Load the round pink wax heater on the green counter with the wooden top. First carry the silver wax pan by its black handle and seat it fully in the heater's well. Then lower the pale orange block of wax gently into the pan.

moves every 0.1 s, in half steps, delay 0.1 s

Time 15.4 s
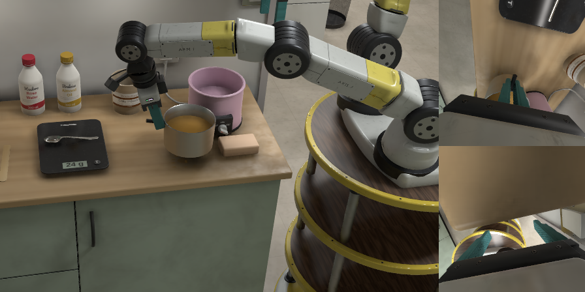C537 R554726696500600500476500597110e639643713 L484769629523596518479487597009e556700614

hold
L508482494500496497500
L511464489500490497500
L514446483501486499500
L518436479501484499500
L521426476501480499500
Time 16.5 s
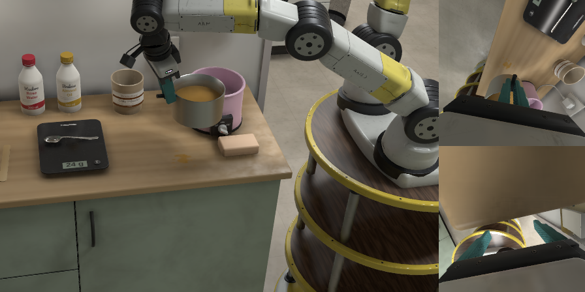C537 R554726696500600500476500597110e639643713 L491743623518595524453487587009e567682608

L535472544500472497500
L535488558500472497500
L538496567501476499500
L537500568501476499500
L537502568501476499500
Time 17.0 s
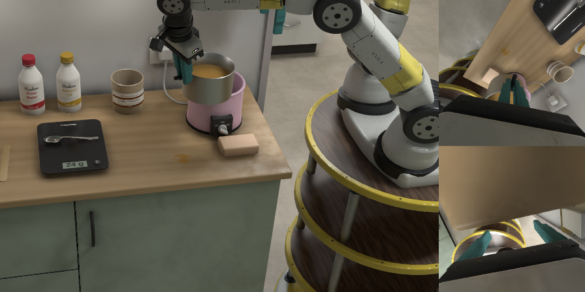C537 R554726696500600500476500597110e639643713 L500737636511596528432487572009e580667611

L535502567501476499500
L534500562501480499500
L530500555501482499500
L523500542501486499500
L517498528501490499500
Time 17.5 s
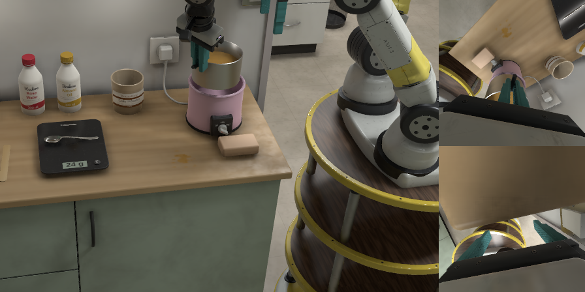C537 R554726696500600500476500597110e639643713 L507738652505596529419487557009e591658617

L510498513
hold
L503496500504500499500
L503496500
hold
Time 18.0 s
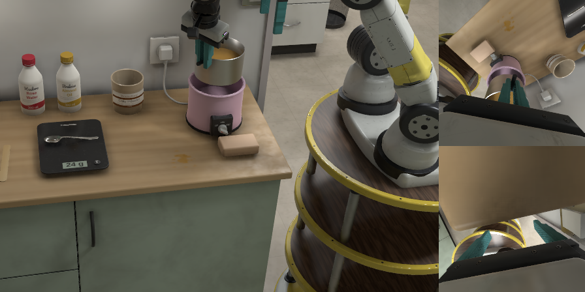C537 R554726696500600500476500597110e639643713 L510739657504595530415487552009e592657618

L504500499
L504512499
L504524499
L503532500
L503534500
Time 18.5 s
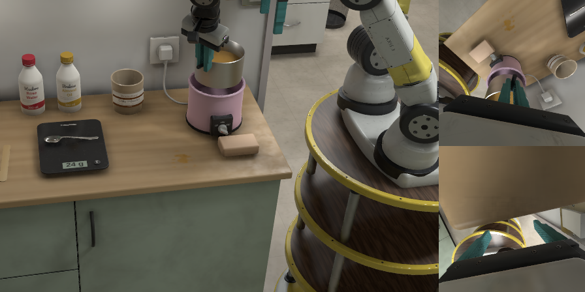C537 R554726696500600500476500597110e639643713 L510742657504595530416487552009e592657618

L503536500
L504536499
L504534499
L504534499
L503532500
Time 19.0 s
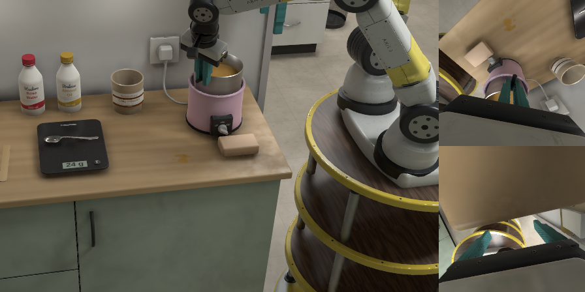C537 R554726696500600500476500597110e639643713 L510752657503595530415487552009e590659618

L503530500
L504522501
L504514501500500500517
hold
L504502501
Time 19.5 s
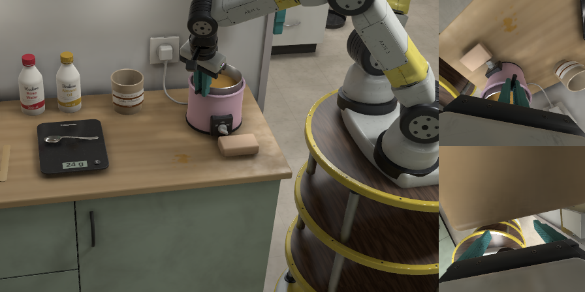C537 R554726696500600500476500597110e639643713 L510760657504595530415487552009e587661619

hold
hold
hold
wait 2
L503482494500500503506
L503464489500502503516
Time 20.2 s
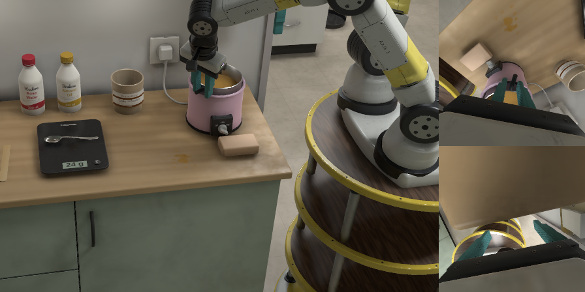C537 R554726696500600500476500597110e639643713 L510760657504595530415487552026e587661619

L511450480494506503500
L521450476490512504520
L534466480484518507500
L544490482482524510511
L547500485480526511500
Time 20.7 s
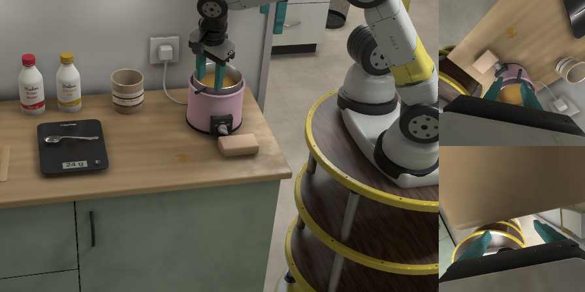C537 R554726696500600500476500597110e639643713 L516750652502598521422488562050e595656618

L547500485479524513505
L547498487480524514500
L547498487480526514504
L545498486482526516500
L545498486483524517504
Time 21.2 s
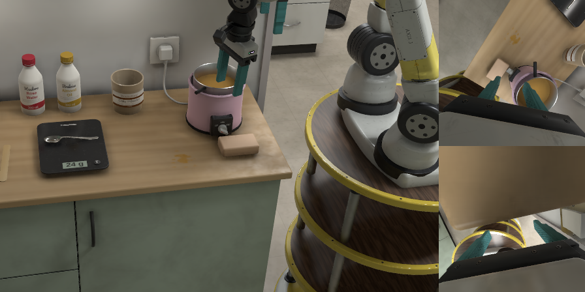C537 R554726696500600500476500597110e639643713 L528750648491600503441492581059e609648619

L547498487483524517500
L547498487483524517504
L545498489484524518500
L545502489486524520504
L541524487487522518500
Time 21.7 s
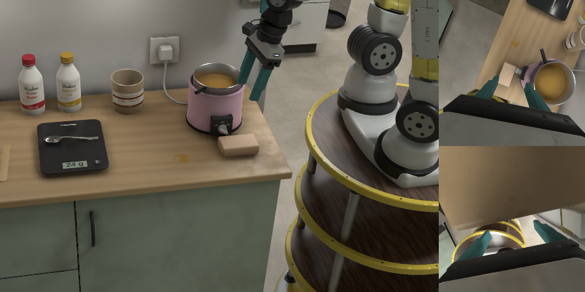C537 R554726696500600500476500597110e639643713 L540750645474596493463497593071e625643615

L531548489490520518500
L518568493494512511500
L507578496497506506500
L499580496
L497572497
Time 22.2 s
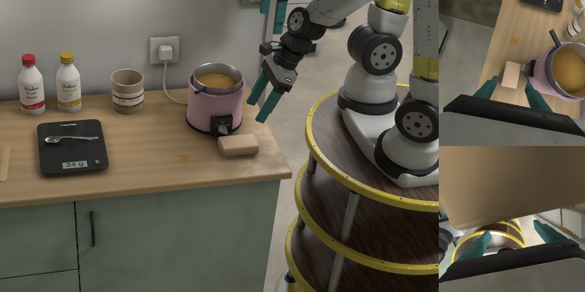C537 R554726696500600500476500597110e639643713 L545767643462592490475500597071e627643616

L499556499
L499538499
L501518499
hold
L501498499
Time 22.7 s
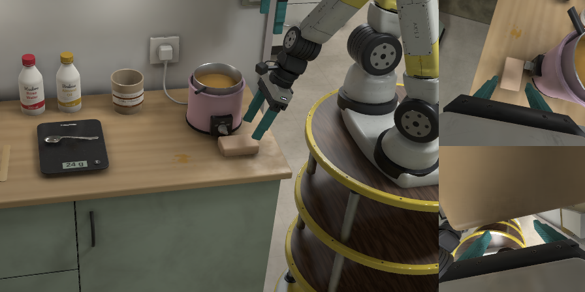C537 R554726696500600500476500597110e639643713 L544778643462592490475500597071e617645624

hold
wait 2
L501500499
L499500499
hold
hold
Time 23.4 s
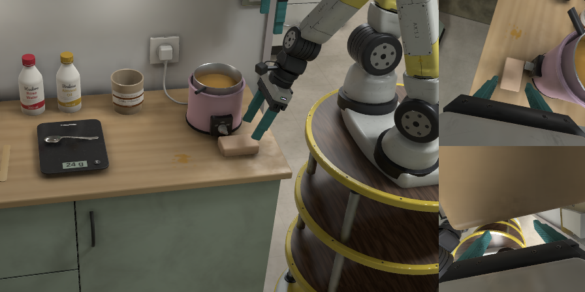C537 R554726696500600500476500597110e639643713 L543778643462592490475500597071e617646624

hold
L497516497
L490534496
L486542494
L486540494500498500500
L487534496
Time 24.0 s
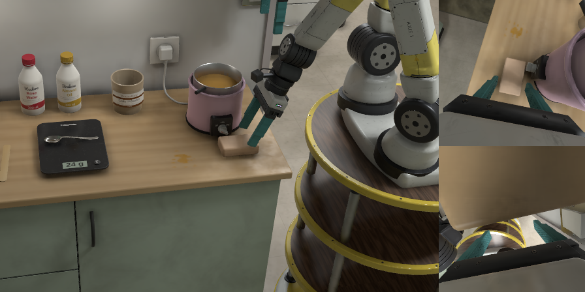C537 R554726696500600500476500597110e639643713 L541784642462592490475500597071e611648629

L492526497500500500500
L496514499
hold
hold
L503498500500500500460
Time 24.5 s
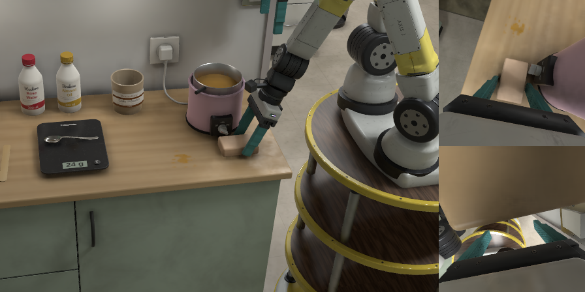C537 R554726696500600500476500597110e639643713 L538790641463592490474500597071e606651635

L503498500500500500460
L501498499500500500460
hold
L501500499500500500460
L503500500500500500490
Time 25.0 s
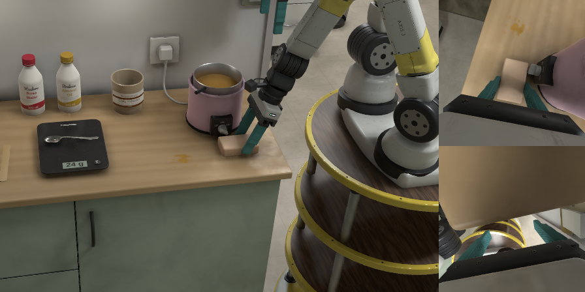C537 R554726696500600500476500597110e639643713 L538790641463592490474500597059e606651634

L503500500500500500490
L503500500501500501490
L503496497
L504484493500500500500
L506468489
L509452483
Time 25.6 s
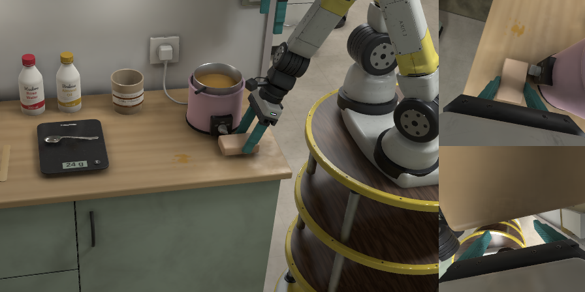C537 R554726696500600500476500597110e639643713 L539788640463592490474500597059e607650633

L510438479
L509428480
L507422487
L504416493
L503412497
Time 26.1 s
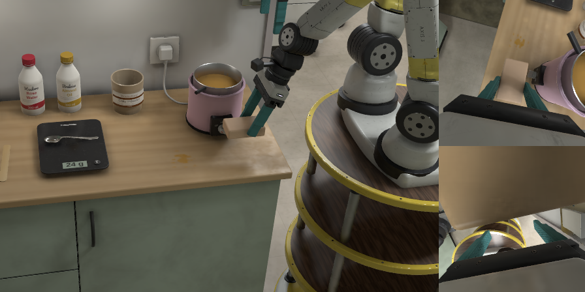C537 R554726696500600500476500597110e639643713 L540772636462592490475500597059e620644617

L501410501
L499414507500504500500
L491426520500514500500
L484444535500524500500
L479470544499530501500
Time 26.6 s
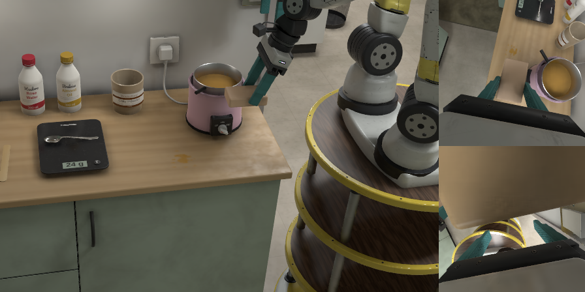C537 R554726696500600500476500597110e639643713 L539748639462592493482500598059e634642610

L476492547500532503500
L476502547501532501500
L477502545500532500500
L479502547500534500500
L477502548501534501500
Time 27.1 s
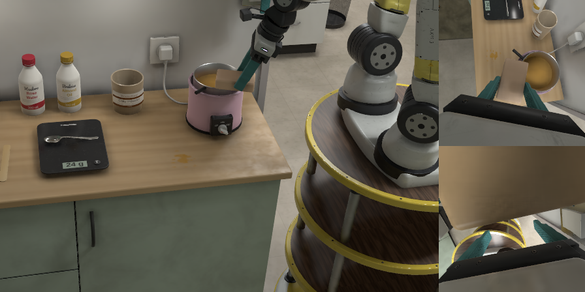C537 R554726696500600500476500597110e639643713 L532746652462592504512500599059e629643612

L477502545501532501500
L479502547501532501500
L479502547501532501500
L479504544500532500500
L482502538500528500500
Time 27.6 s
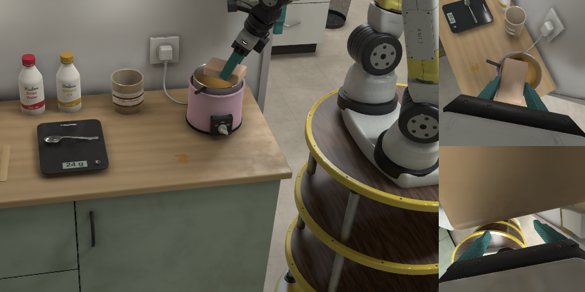C537 R554726696500600500476500597110e639643713 L526747665465592516542500591059e619645615

L486500531501522501500
L490500524501518501500
L494500517500512500500
hold
L503496503501502501500
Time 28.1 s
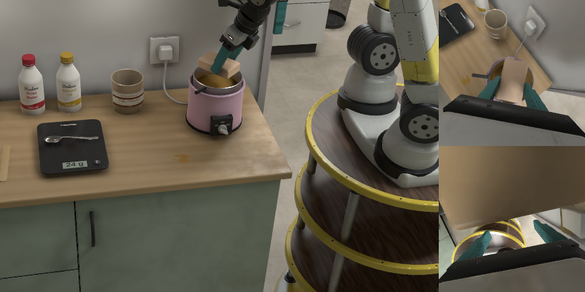C537 R554726696500600500476500597110e639643713 L522748672468592522557500582059e612647615

hold
L503498497
L503500497
L503512497
L501524496
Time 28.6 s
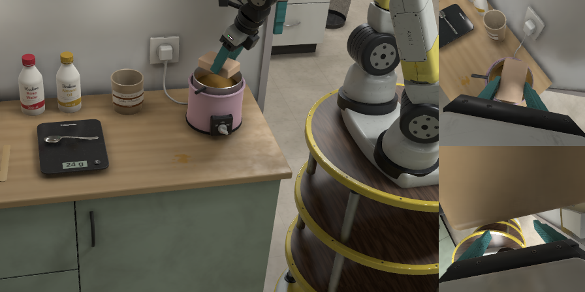C537 R554726696500600500476500597110e639643713 L522749672468592523558500582059e612647615

L501530499
L501532499
L504532499
L503528500
L503522500
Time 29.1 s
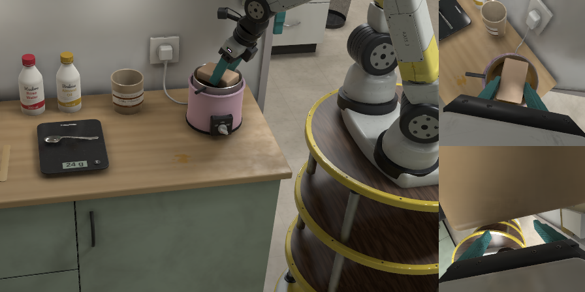C537 R554726696500600500476500597110e639643713 L522757672468592523558500582059e608649616

L504516499
L503510497
L501506499500500500516
hold
hold
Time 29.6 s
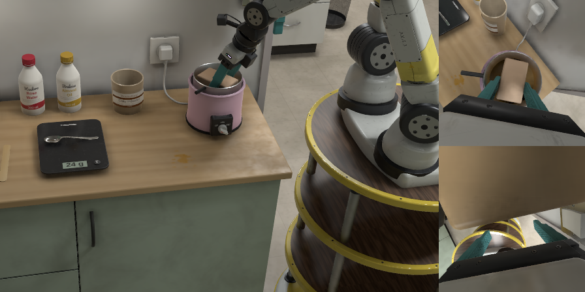C537 R554726696500600500476500597110e639643713 L522761672468592523558500582059e606650617

hold
hold
hold
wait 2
L503480500
L503460500
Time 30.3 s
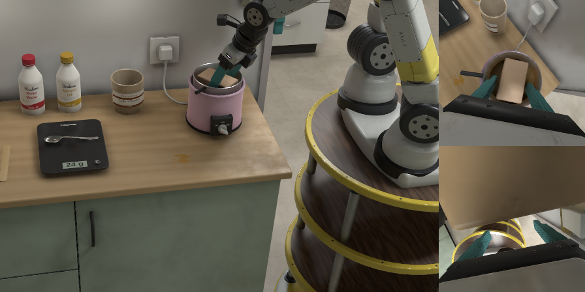C537 R554726696500600500476500597110e639643713 L522761672468592523558500582075e606650617

L501444499
L503438497500500500503
L501432490
L500432477500500500512
L499442453
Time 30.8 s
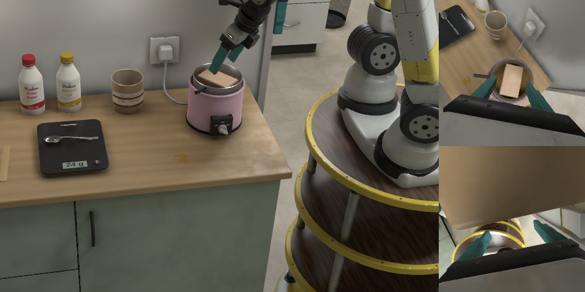C537 R554726696500600500476500597110e639643713 L522745671468592523558500582075e612647615

L499454434500500500521
L499466425
L497476429500500500504
L499484445
L500488460
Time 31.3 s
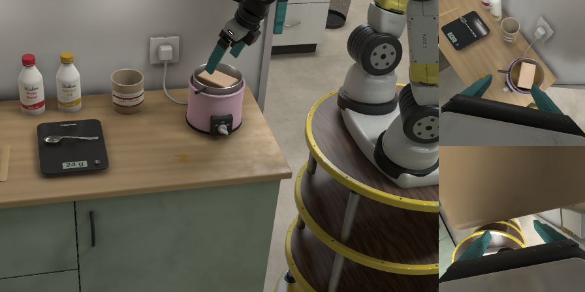C537 R554726696500600500476500597110e639643713 L521735655468592523558500582100e620645608

L500494480
hold
L503498500
hold
hold
hold
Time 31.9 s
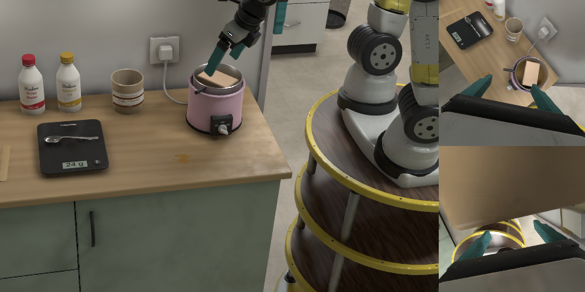C537 R554726696500600500476500597110e639643713 L520734649468592523558500582100e622645607

hold
hold
hold
hold
hold
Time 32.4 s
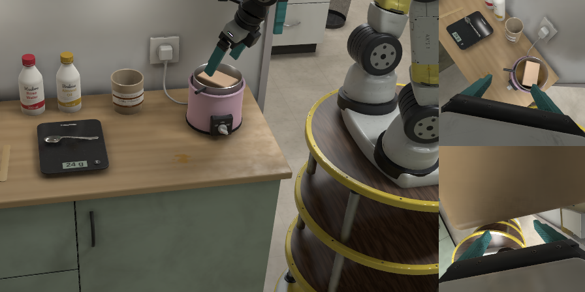C537 R554726696500600500476500597110e639643713 L520734649468592523558500582100e622645607

hold
hold
hold
hold
hold
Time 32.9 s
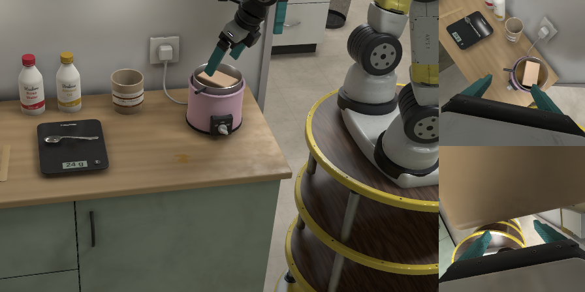C537 R554726696500600500476500597110e639643713 L520734649468592523558500582100e622645607

done
